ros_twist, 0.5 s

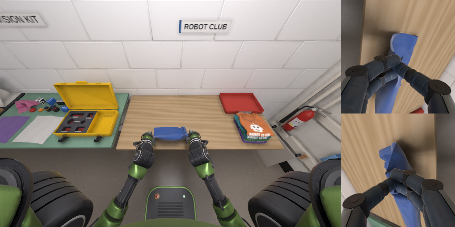R 449 -122 158, 52 8 -85, -85 13 -51, 0, tips 0 -7 145, 12 -2 146, -12 2 147. L 443 124 157, 52 -5 -85, 84 18 51, 0, tips 0 4 144, 12 -5 146, -12 -7 146. Base. Head 0 52. Camera 106 0 856, 62 0 -79, 0 -100 0

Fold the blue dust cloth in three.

right_twist: {linear: {x: -0.013, y: 0.000, z: -0.009}, angular: {x: 0.00, y: -0.01, z: 0.00}}
right_gripper: {position: 0.000}
right_thumb: {thumb_x: 0.000, thumb_y: 0.000, thumb_z: 0.000}
right_index: {index_x: 0.000, index_y: 0.000, index_z: 0.000}
right_middle: {middle_x: 0.000, middle_y: 0.000, middle_z: 0.000}
left_twist: {linear: {x: -0.014, y: 0.000, z: -0.010}, angular: {x: 0.00, y: -0.02, z: 0.00}}
left_gripper: {position: 0.000}
left_thumb: {thumb_x: 0.000, thumb_y: 0.000, thumb_z: 0.000}
left_index: {index_x: 0.000, index_y: 0.000, index_z: 0.000}
left_middle: {middle_x: 0.000, middle_y: 0.000, middle_z: 0.000}
cmd_vel: {linear: {x: 0.000, y: 0.000}, angular: {z: 0.000}}
head: {pan: 0.00, tilt: 0.00}
